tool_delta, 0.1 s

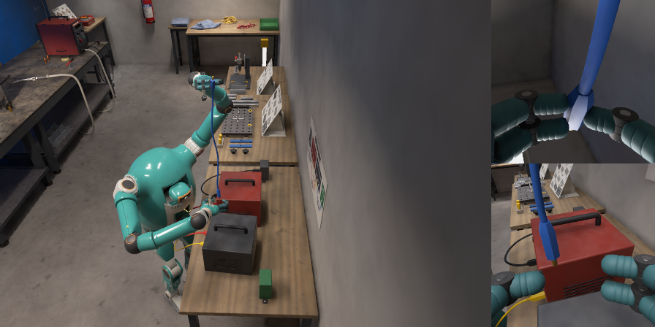R -150 1207 1284, 31 31 90, 94 0 -33, 43, tips 0 -30 130, 12 29 131, -12 29 131. L -144 601 1327, 42 -29 -86, 91 9 41, 10, tips 0 16 130, 12 -11 130, -12 -10 131. Base. Camera 1565, -1 60 80, 100 1 0

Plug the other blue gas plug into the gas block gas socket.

R500500500500500500501t500500500i500501500m500500500 L500500500500500500490t500479484i500519484m500513495 B500500500
